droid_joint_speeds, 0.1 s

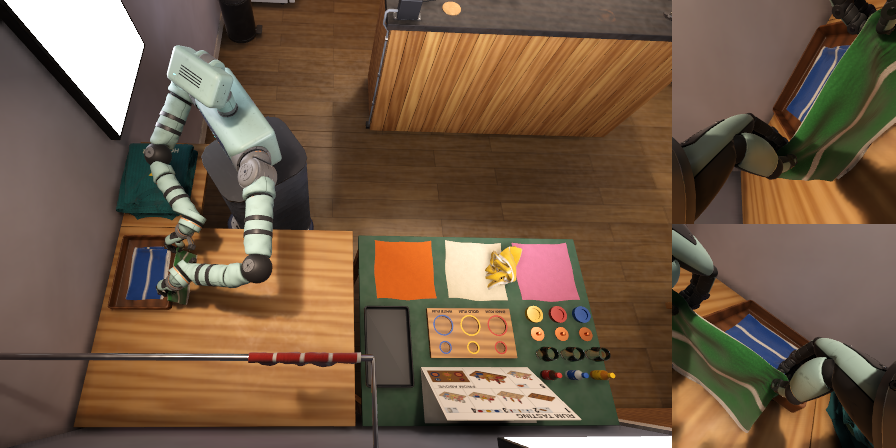R joints 75 -10 -77 69 70 -122 172, 416 183 129, 14 20 -97, 83 -55 0, 1, tips 13 36 102, 17 49 105, 3 49 104. L joints 60 78 -79 106 62 -39 35, 505 320 128, 13 20 -97, -83 55 1, 1, tips 14 -36 102, 17 -50 105, 3 -49 104. Torso joints 315. Base. Camera 199 838 1495, -24 -28 -93, -83 56 4

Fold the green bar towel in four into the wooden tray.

[0.18, 0.25, -0.26, 0.10, 0.14, 0.34, -0.04, 1.00, 0.000, 0.000, 0.000, 0.000, 0.000, 0.000, 0.000, 0.000, 0.000, 0.06, -0.26, 0.00, -0.20, 0.00, -0.10, 0.06, 1.00, 0.000, 0.000, 0.000, 0.000, 0.000, 0.000, 0.000, 0.000, 0.000, 0.004, 0.000, 0.000, 0.00]
